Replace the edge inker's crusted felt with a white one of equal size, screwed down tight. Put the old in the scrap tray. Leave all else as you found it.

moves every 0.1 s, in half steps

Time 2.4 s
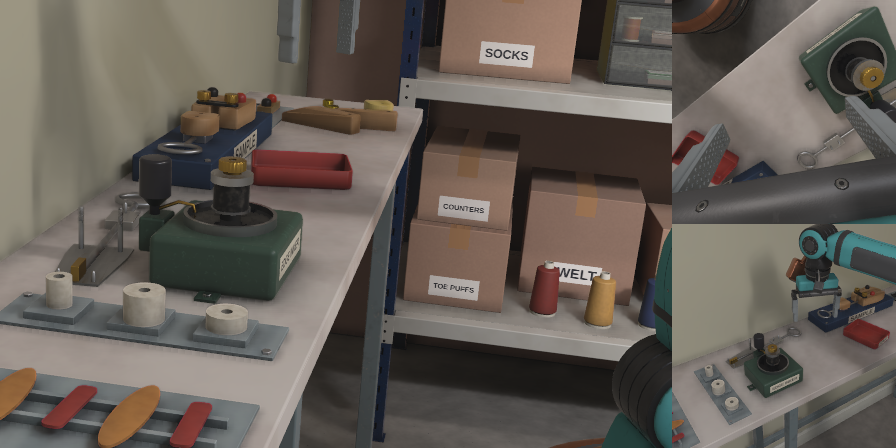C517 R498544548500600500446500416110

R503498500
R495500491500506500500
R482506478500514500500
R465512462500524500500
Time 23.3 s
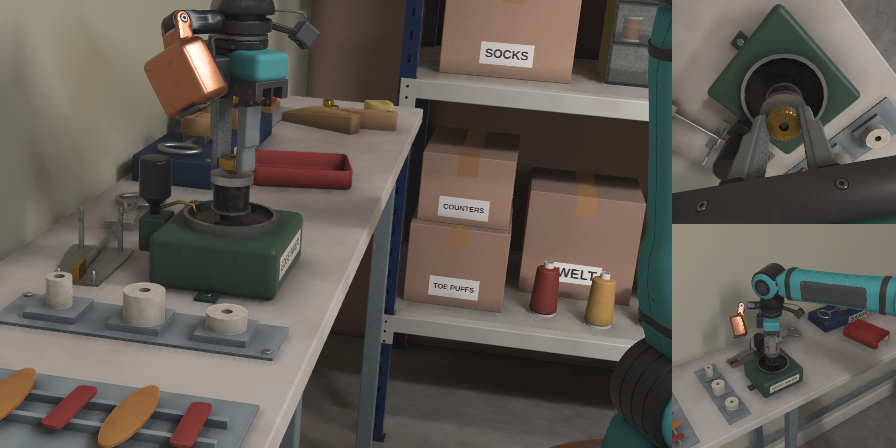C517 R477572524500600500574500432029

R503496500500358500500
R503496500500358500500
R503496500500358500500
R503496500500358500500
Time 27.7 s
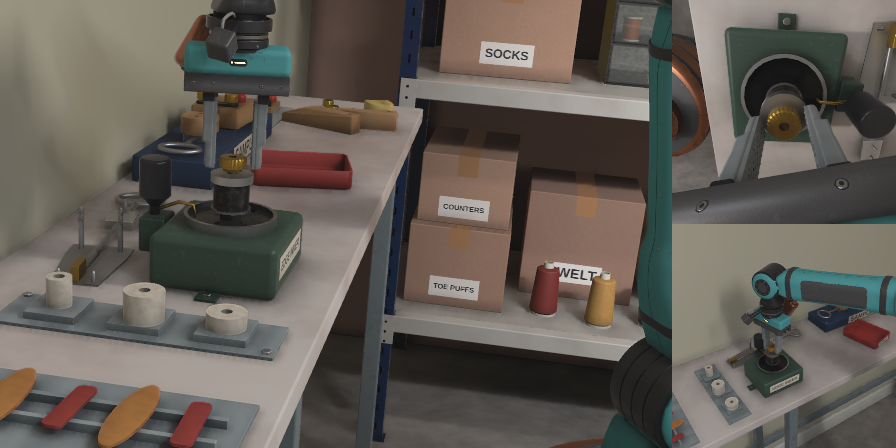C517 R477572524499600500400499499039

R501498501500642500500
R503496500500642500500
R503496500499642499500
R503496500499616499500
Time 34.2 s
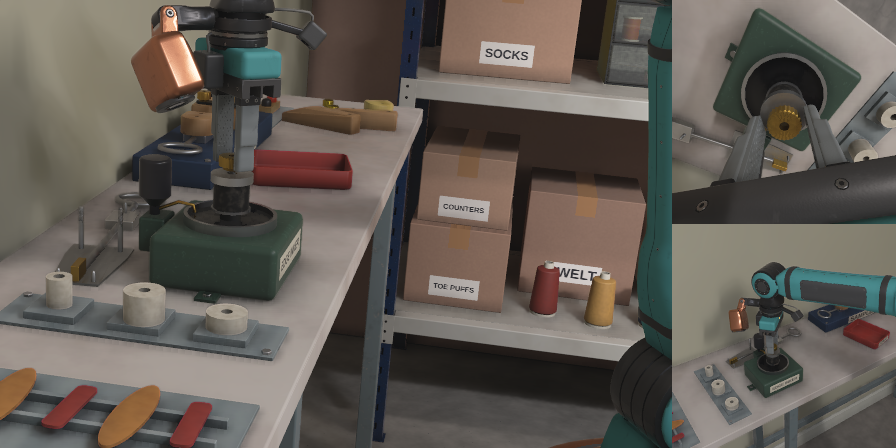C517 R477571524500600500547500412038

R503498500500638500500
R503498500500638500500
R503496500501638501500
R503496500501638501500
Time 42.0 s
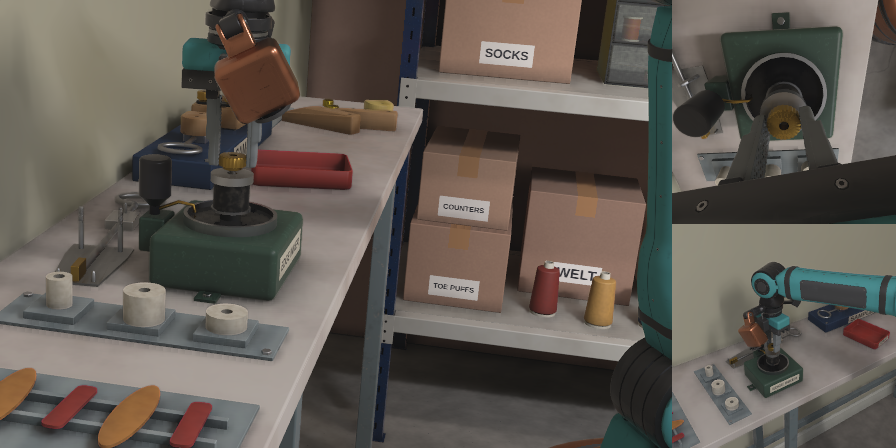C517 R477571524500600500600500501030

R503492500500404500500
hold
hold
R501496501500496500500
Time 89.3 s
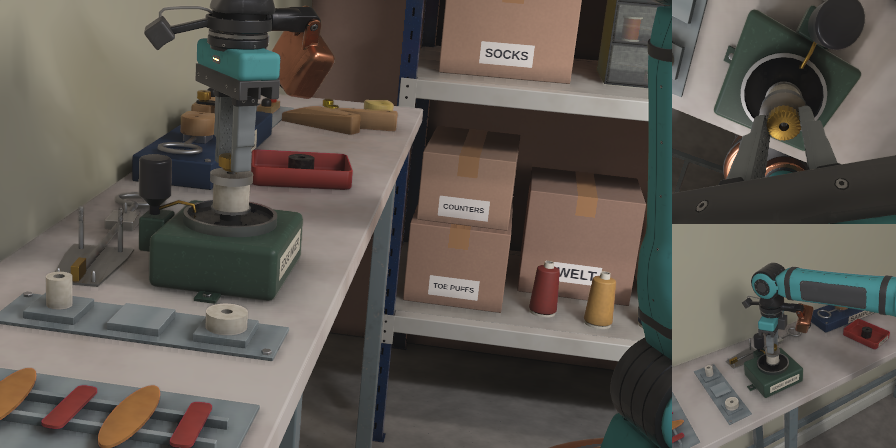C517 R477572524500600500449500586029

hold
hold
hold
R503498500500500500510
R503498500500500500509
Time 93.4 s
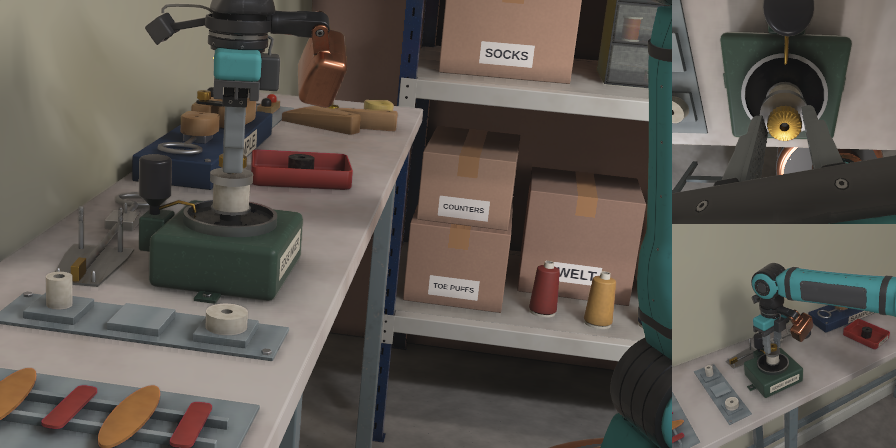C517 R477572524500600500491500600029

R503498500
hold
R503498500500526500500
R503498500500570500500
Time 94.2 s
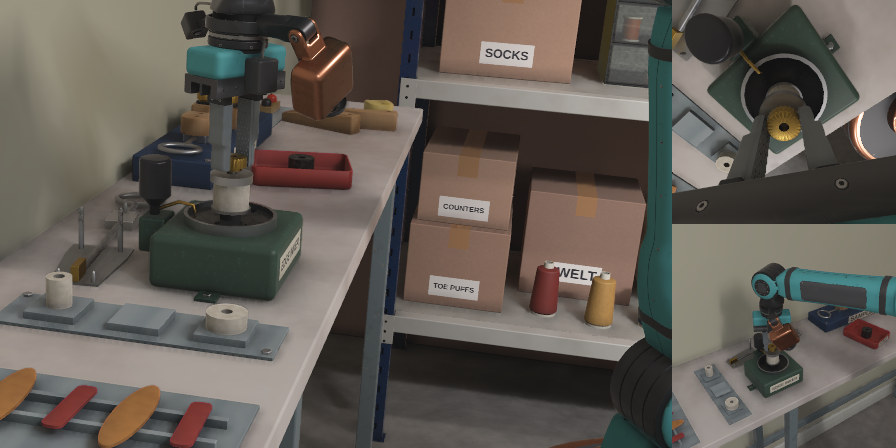C517 R477572524500600500568500574029

R503498500500642500500
R503498500500640500500
R503498500500640500500
R503498500500642500500
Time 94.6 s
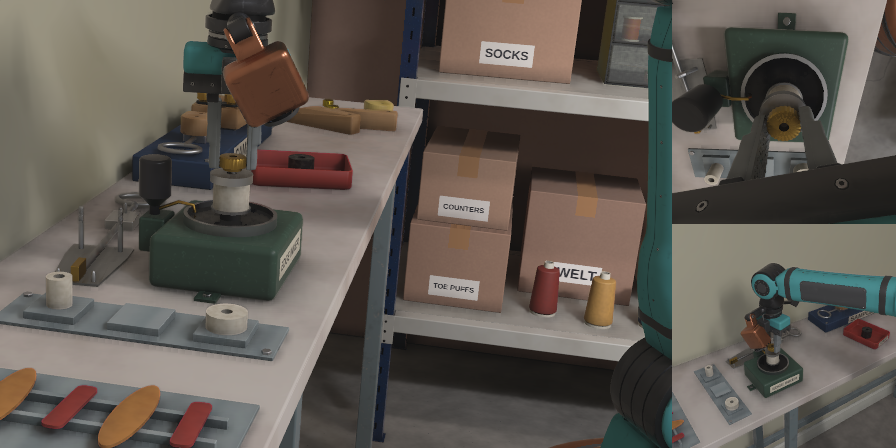C517 R477572524500600500599500510029

R503498500500642500500
R503498500499642501500
R503498500499642501500
R503498500499642501500
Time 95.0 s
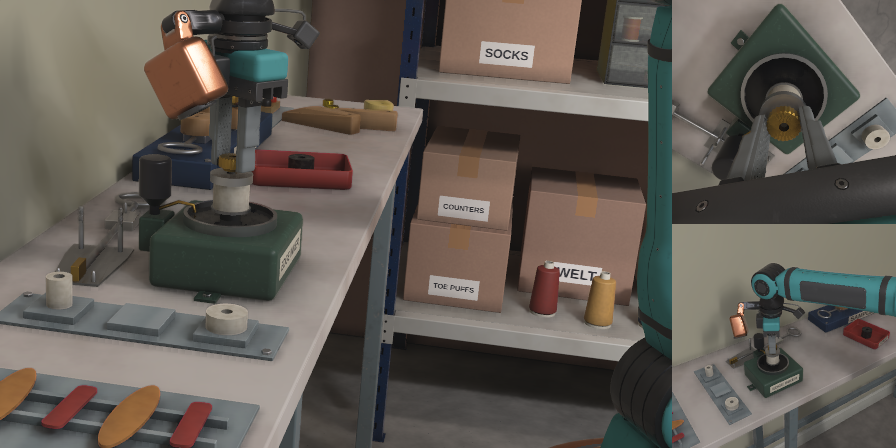C517 R477572524500600500567500426029

R503498500500642500500
R503498500500642500500
R503498500500642500500
R503498500499642501500
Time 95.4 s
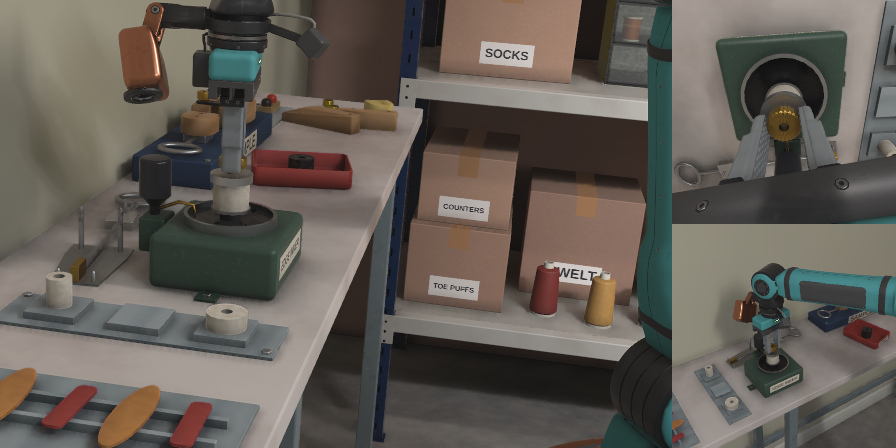C517 R477572524500600500489500401029

R503498500500642500500
R503498500500642500500
R503498500500642500500
R503498500500640500500
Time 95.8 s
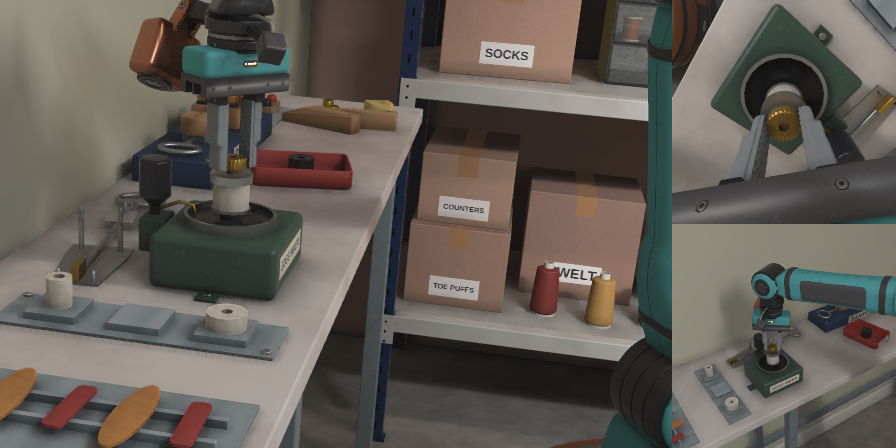C517 R477572524500600500419500441029

R503498500500640500500
R503498500500642500500
R503498500500642500500
R503498500500642500500
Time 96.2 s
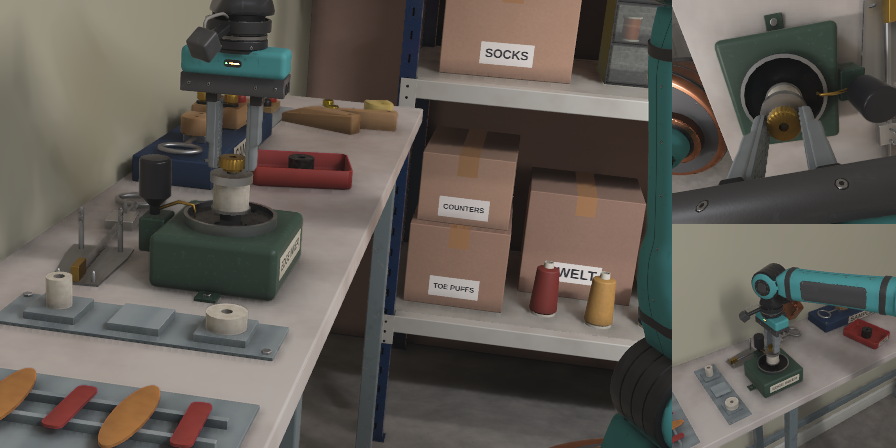C517 R477572524500600500400500510029

R503498500500642500500
R503498500500642500500
R503498500500616500500
R503498500500572500500
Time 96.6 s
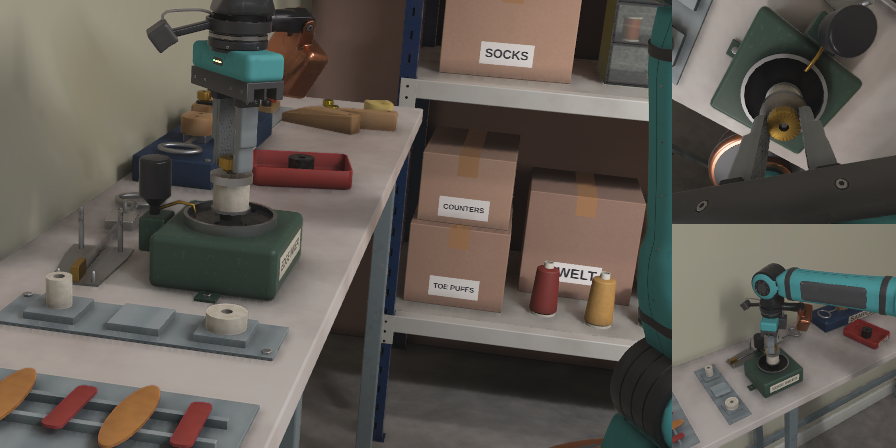C517 R477572524500600500443500582029

hold
hold
hold
hold
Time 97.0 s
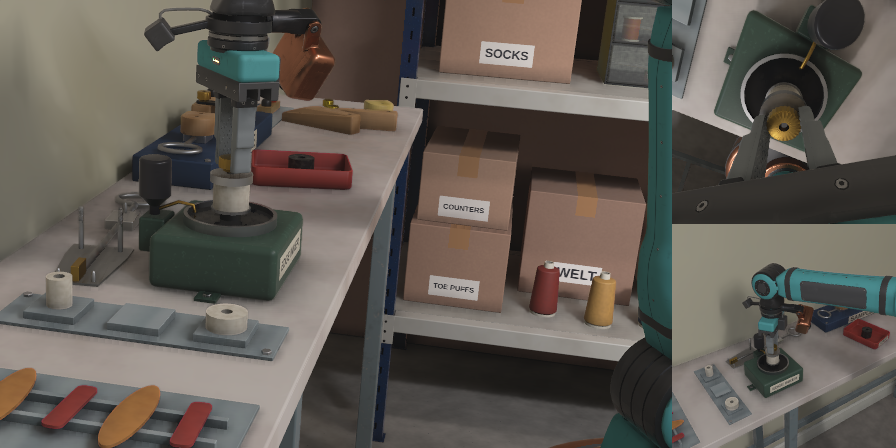C517 R477572524500600500450500586029

R503498500500500500510
R503498500500500500509
hold
hold
R503496500500492500500
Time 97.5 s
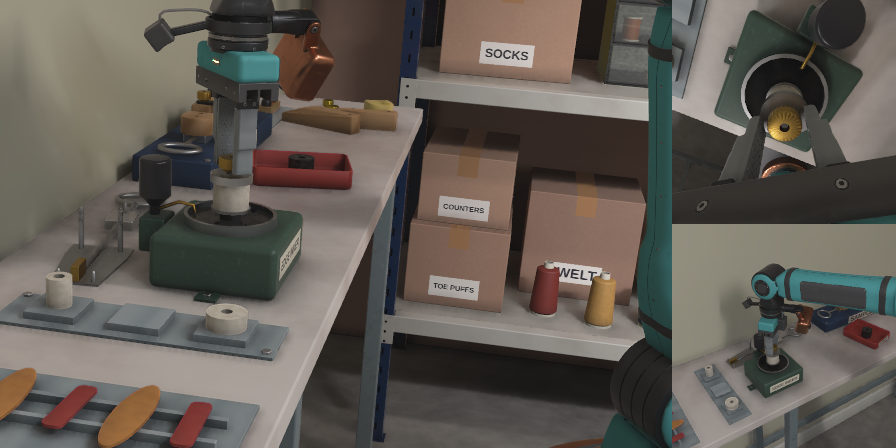C517 R477572524500600500450500586038

R503496500500454500500
R503496500500410500500
R501498501500376500500
R501498501500364500500
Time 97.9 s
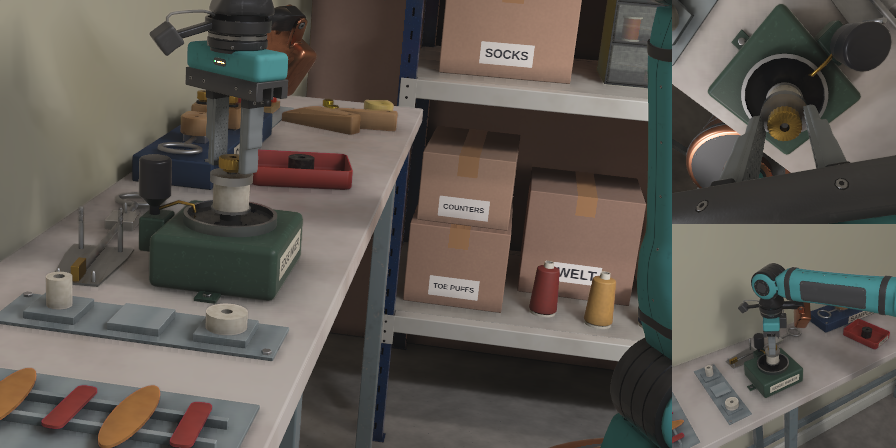C517 R477572524500600500419500559038

R503498500500360500500
R503496500500358503500
R504496502500358503500
R504496502499358501500
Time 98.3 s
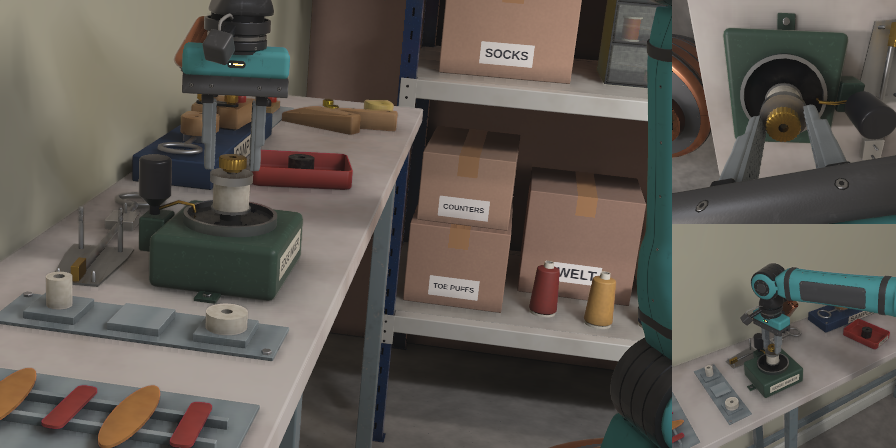C517 R477572524500600500401500490038

R503498500500358500500
R503498500500358500500
R503498500500358500500
R503496500499360501500
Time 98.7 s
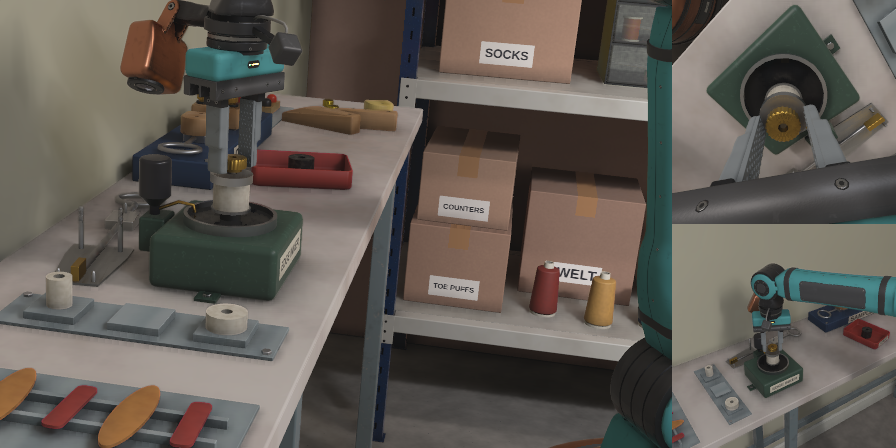C517 R477572524500600500450500414038

R501496501499360501500
R501498501499360501500
R503498503500358500500
R503498500500358500500
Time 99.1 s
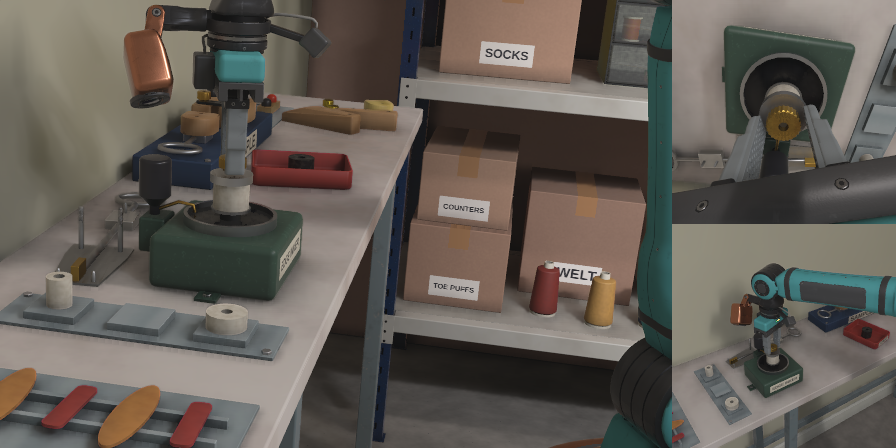C517 R477572524500600500530500405038

R503496500500358500500
R503496500500358500500
R503496500500358500500
R503498500500358500500
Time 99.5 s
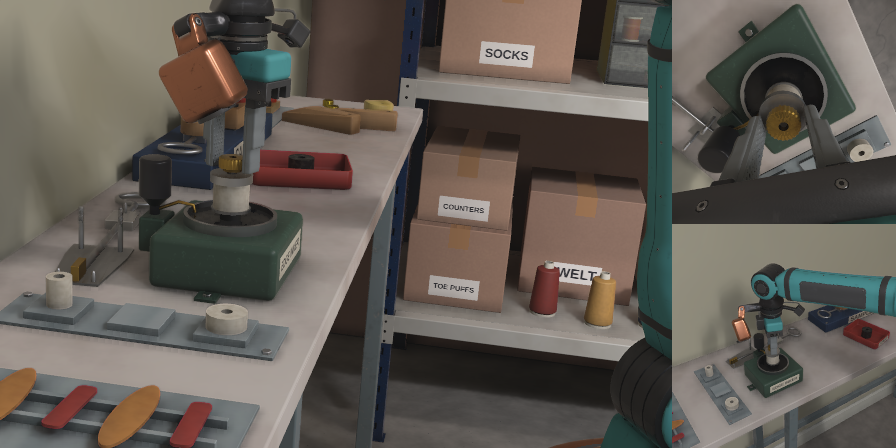C517 R477572524500600500591500458038

R503498500500358500500
R501498501500360500500
R503496503500360500500
R503496503500360500500
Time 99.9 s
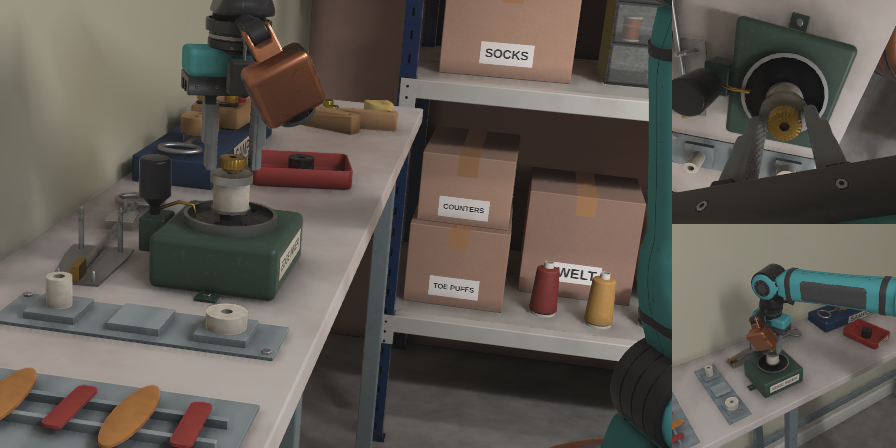C517 R477572524499600500596500529038

R503496500500358500500
R503498500501358499500
R503498500501358499500
R503498500500366500500
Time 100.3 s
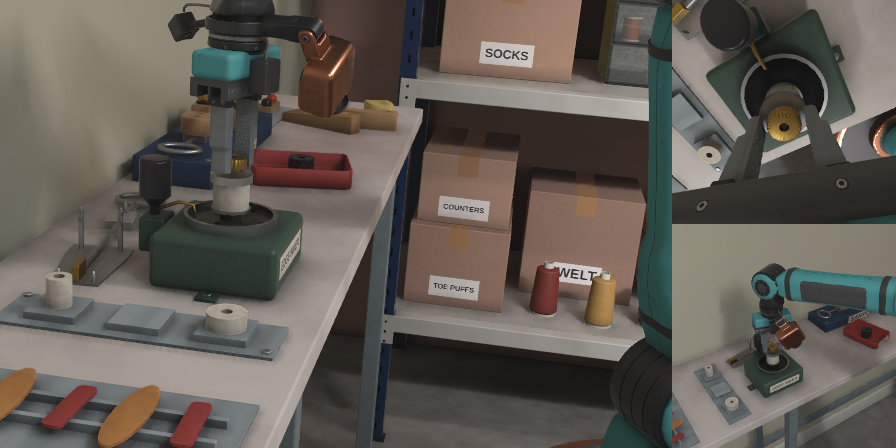C517 R477572524500600500533500594038

R503496500500404500500
hold
hold
R503498500500496500462
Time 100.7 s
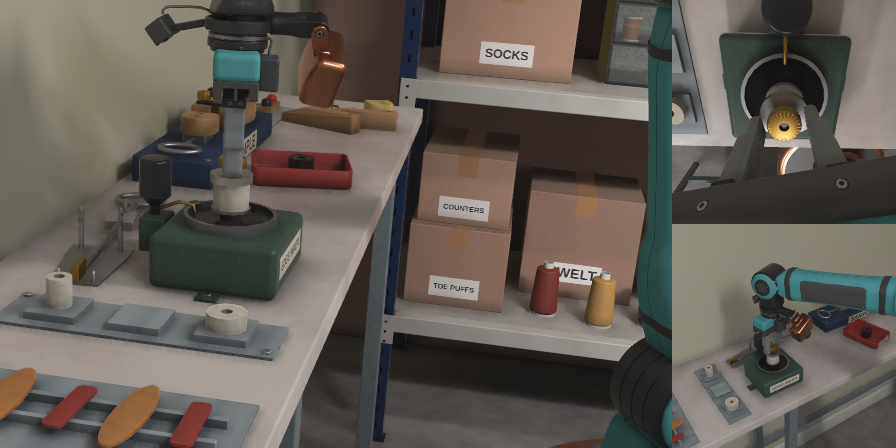C517 R477572524500600500491500600038

hold
hold
hold
R503498500500508500500
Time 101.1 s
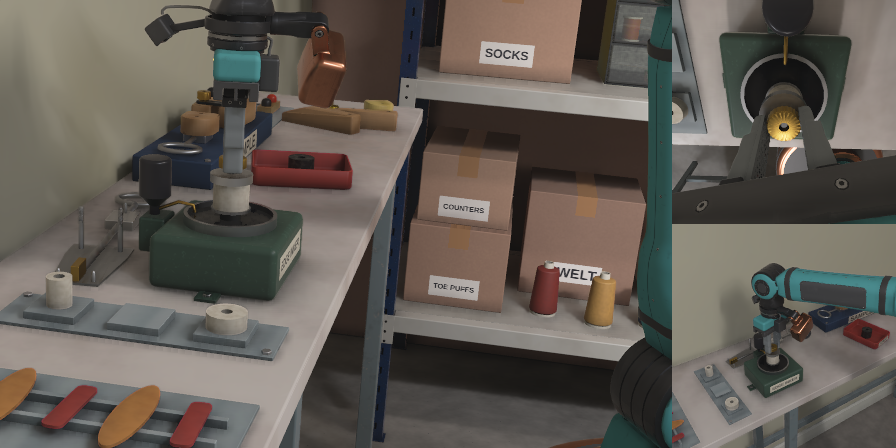C517 R477572524500600500491500600029

R503498500500546500500
R503498500500592500500
R503498500500624500500
R503498500500636500500
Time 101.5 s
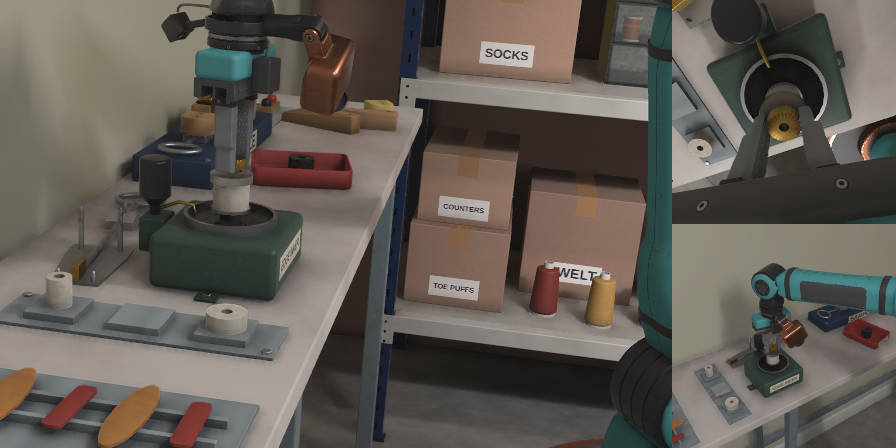C517 R477572524500600500542500591029

R503498500500640500500
R503498500500642500500
R503498500500642500500
R503498500500642500500
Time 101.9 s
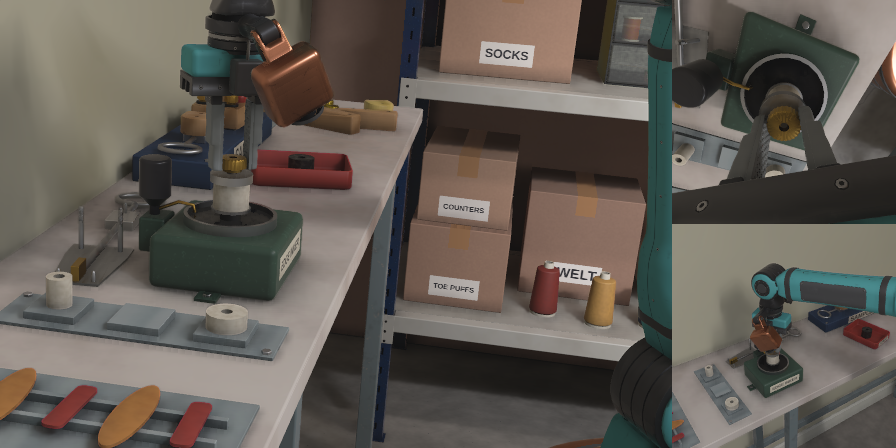C517 R477572524500600500595500530029

R503498500500642500500
R503498500500642500500
R503498500500642500500
R503498500500642500500
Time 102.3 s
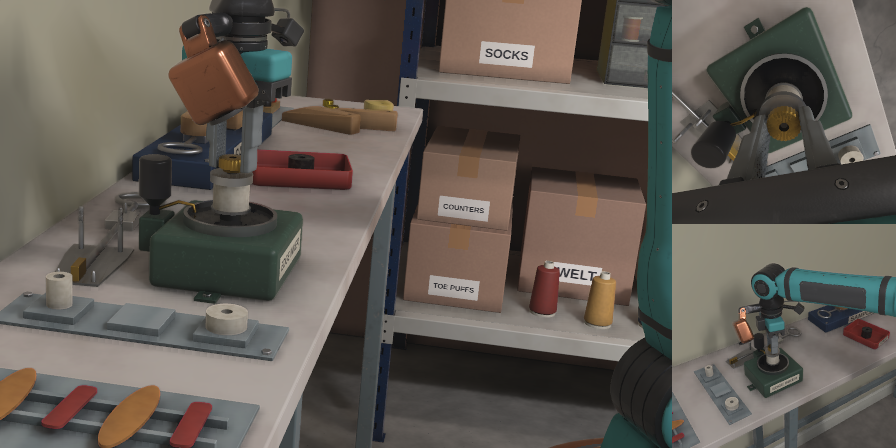C517 R477572524500600500586500450029

R503498500499642501500
R503498500499642501500
R503498500500640500500
R503498500500640500500
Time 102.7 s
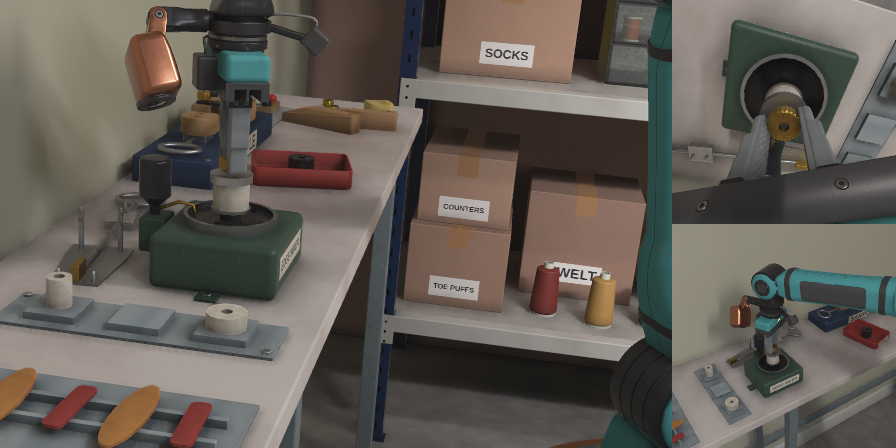C517 R477572524500600500521500402029

R503498500500642500500
R503498500500642500500
R503498500500642500500
R503498500500642500500
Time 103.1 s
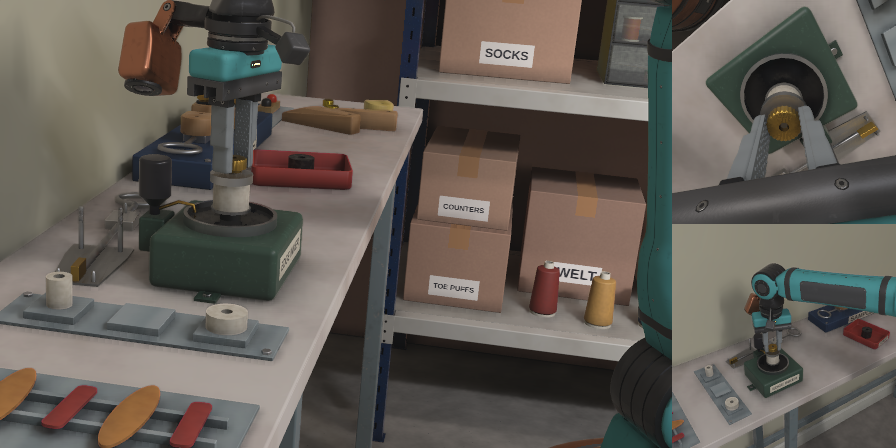C517 R477572524500600500450500413029

R503498500500642500500
R503498500500642500500
R503498500500642500500
R503498500500642500500
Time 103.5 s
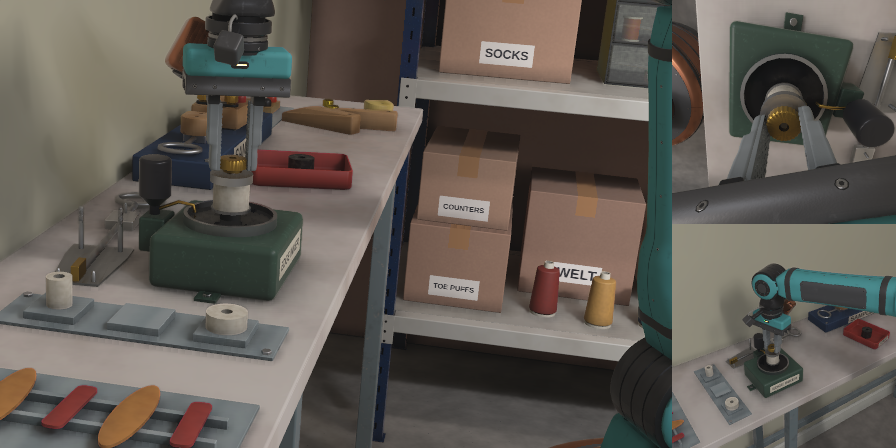C517 R477572524500600500401500489029

R503498500500642500500
R503498500500640500500
R503498500500640500500
R503498500500634500500
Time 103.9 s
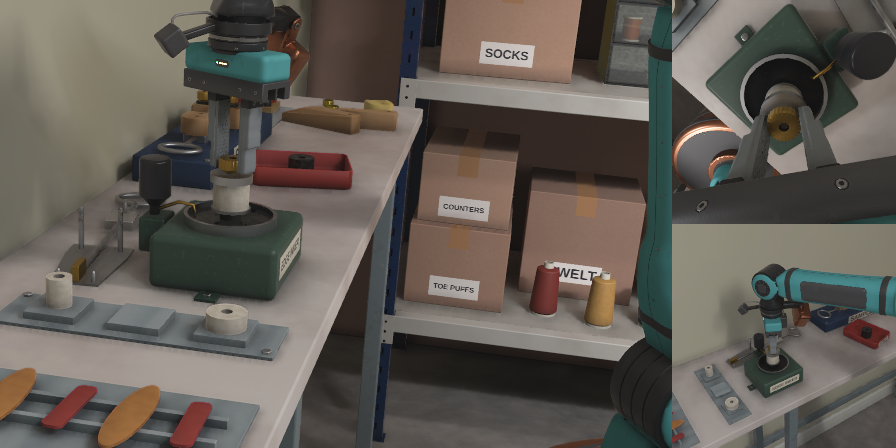C517 R477572524500600500425500566029

R503498500500596500500
R503498500500552500500
hold
hold
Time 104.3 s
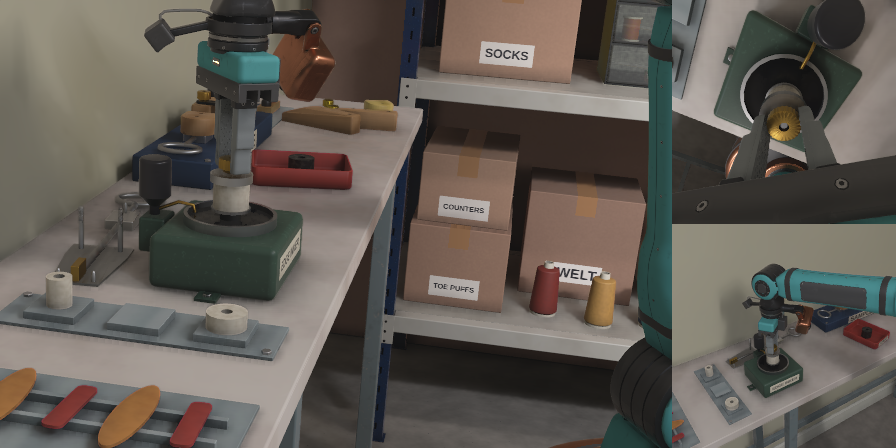C517 R477572524500600500450500587029

hold
hold
R503498500500500500510
hold
hold
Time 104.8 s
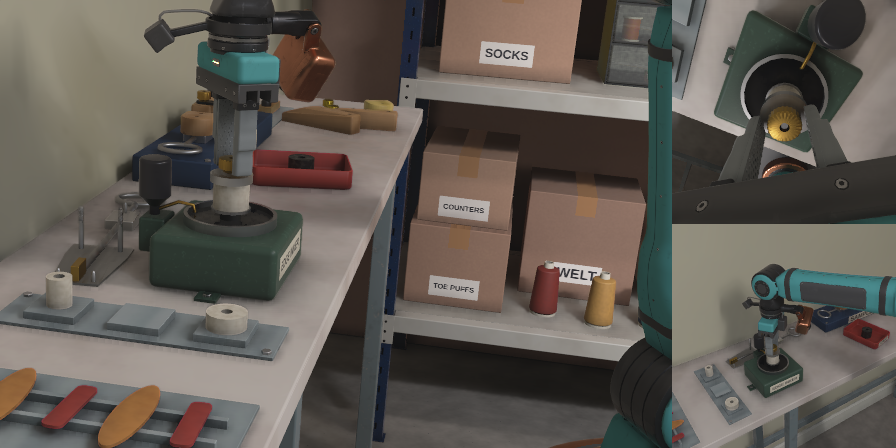C517 R477572524500600500450500587039

hold
R503496500500474500500
R503496500500430500500
R503496500500390500500
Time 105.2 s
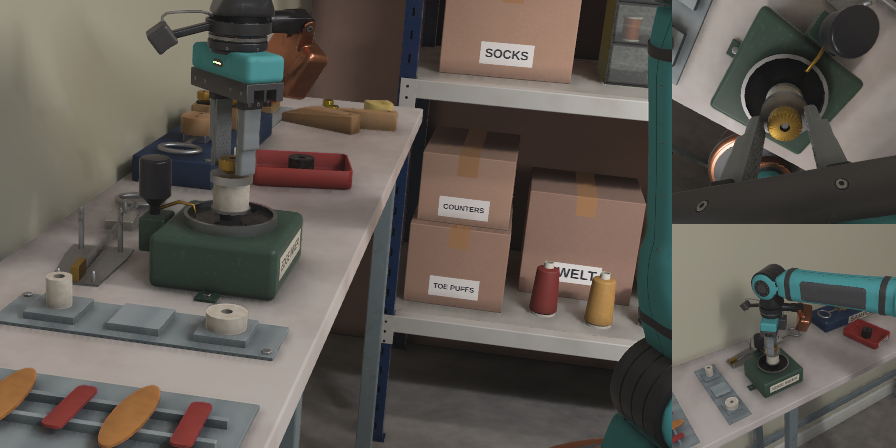C517 R477572524500600500438500578039

R501498501500368500500
R501498501500362500500
R503498500500358500500
R503496500500358500500
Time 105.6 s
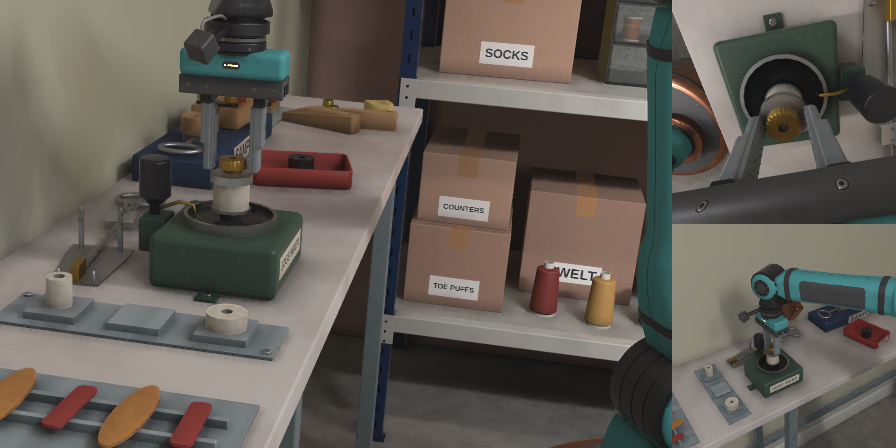C517 R477572524501600500400501501039

R504496502499358501500
R504498502499358501500
R504498502499358501500
R503498500500358503500
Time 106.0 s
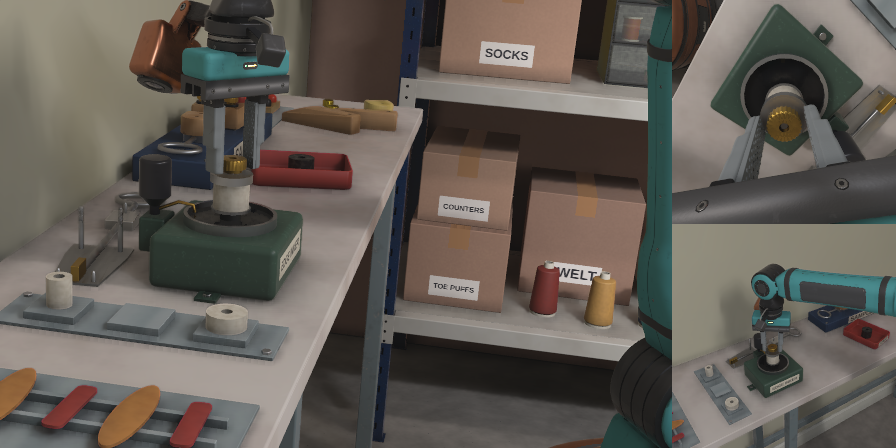C517 R477572524500600500433500426039

R503496500500358503500
R503496500500360500500
R501496501500360500500
R501498501500358500500
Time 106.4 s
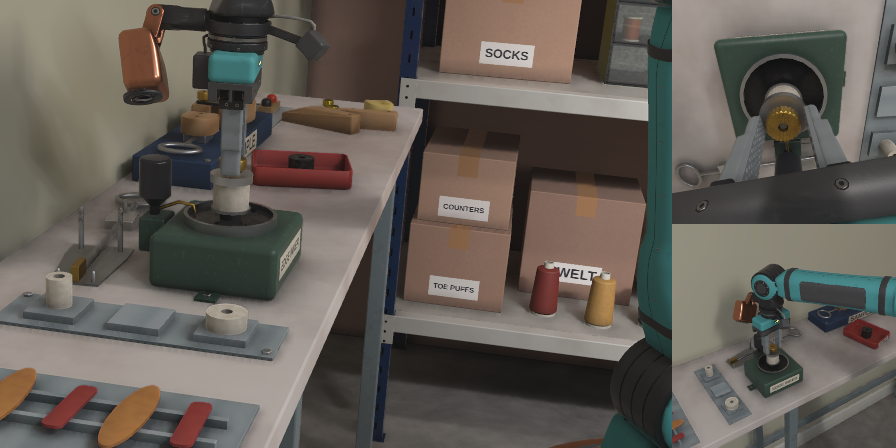C517 R477572524500600500509500400039

R501498501500358500500
R503498500500358500500
R503496500500358500500
R503496500500358500500
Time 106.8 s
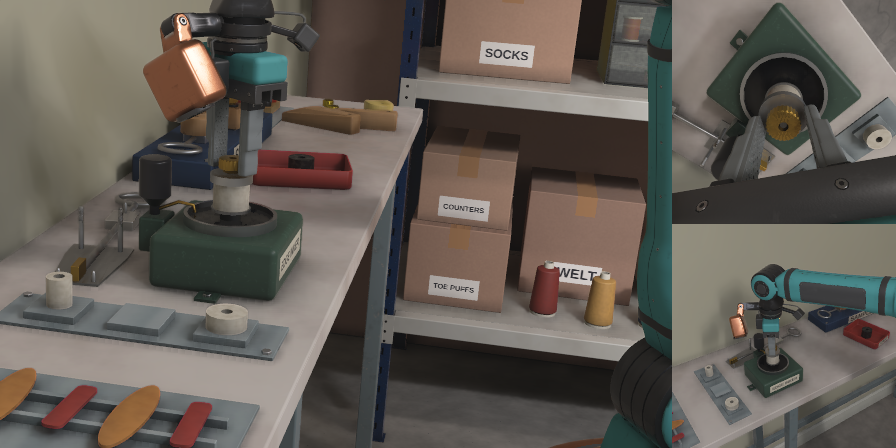C517 R477572524500600500580500440039

R504496502499358499500
R503498500499360499500
R501498501500360500500
R501498501500358500500
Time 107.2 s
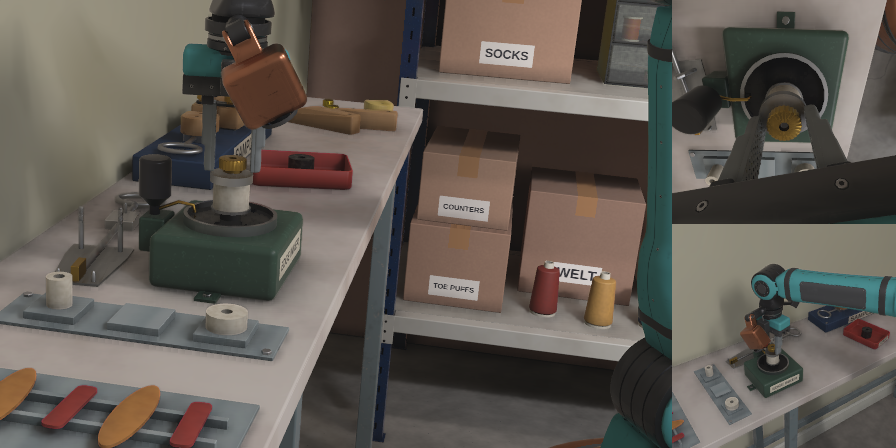C517 R477573524500600500598500519039

R503496500500358500500
R503496500500358500500
R503496500500358500500
R503498500500358500500
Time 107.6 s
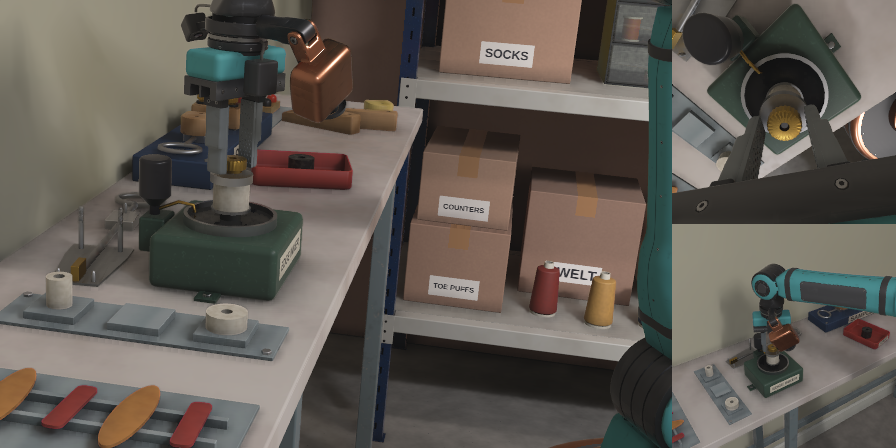C517 R477572524500600500551500586039

R503498500500358500500
R503498500500384500500
R503496500500428500500
hold
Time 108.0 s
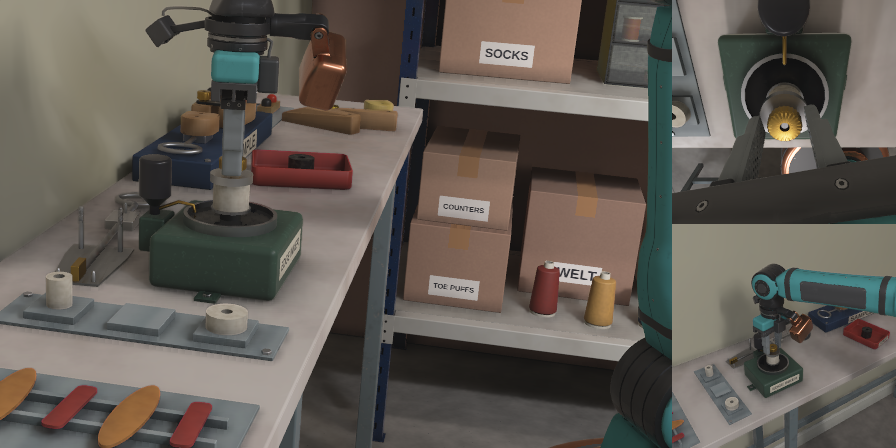C517 R477572524500600499492501600039

hold
R501498501501498501461
hold
R503498500
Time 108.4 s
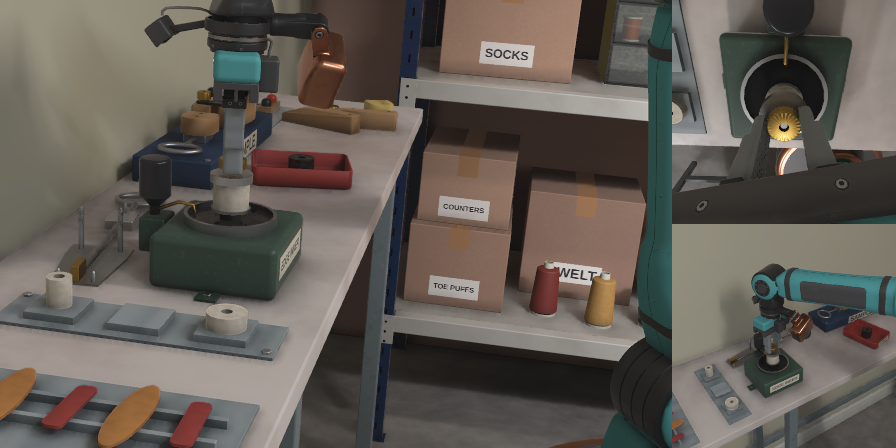C517 R477572524500600500490500600028

hold
R503498500500526500500
R503498500500570500500
R503498500500610500500
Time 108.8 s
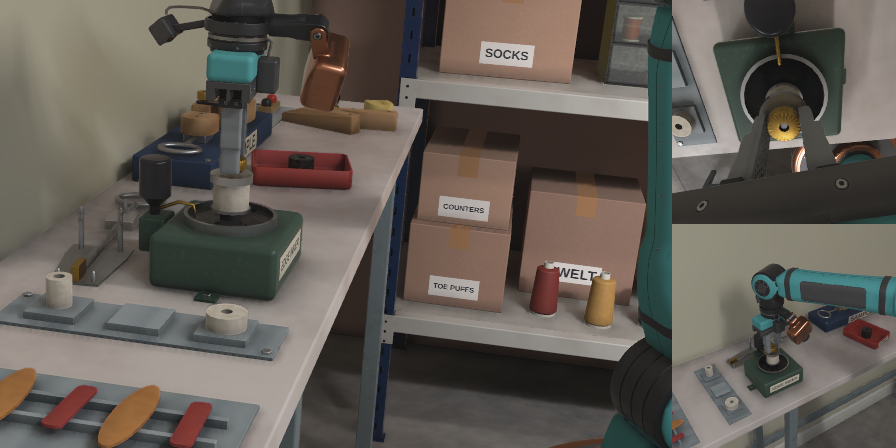C517 R477572524500600500505500600028

R503498500500632500500
R503498500500640500500
R503498500500642500500
R503498500500642500500
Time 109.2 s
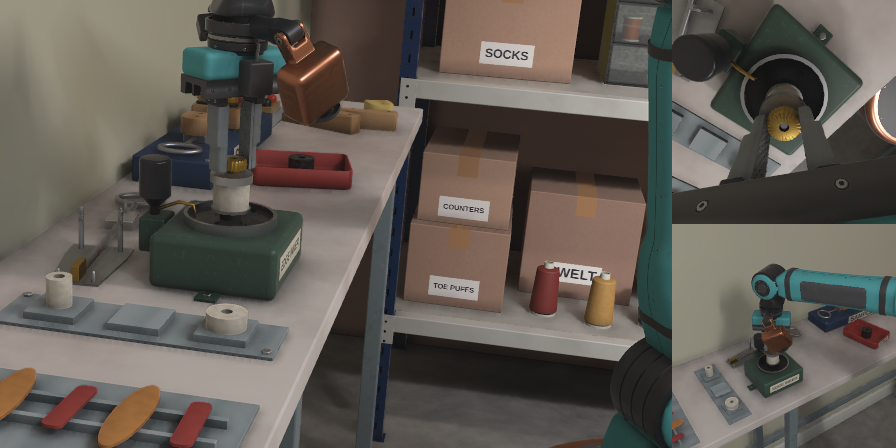C517 R477572524500600500581500558028

R503498500500640500500
R503498500500640500500
R503498500500642500500
R503498500500642500500
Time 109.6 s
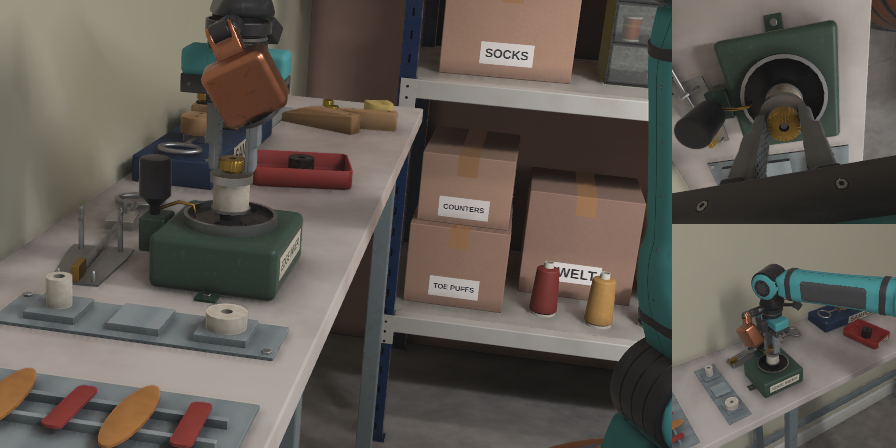C517 R477572524500600500599500490028

R503498500500642500500
R501498499500642500500
R501498499500642500500
R501498499499642501500
